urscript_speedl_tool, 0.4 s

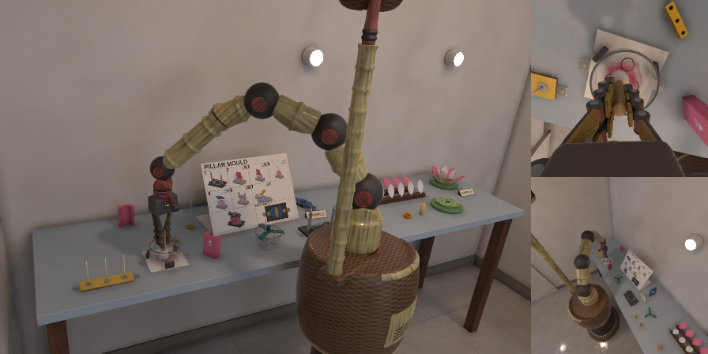R -303 851 1413, 0 100 0, 70 0 71, 13. Base. Camera 938, 3 38 92, 100 -7 0

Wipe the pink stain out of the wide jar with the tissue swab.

speedl(in_tool([-0.020, 0.051, 0.014, 0.00, 0.00, 0.00]), a=5)
rq_move(255)
set_base([0.000, 0.000, 0.000])
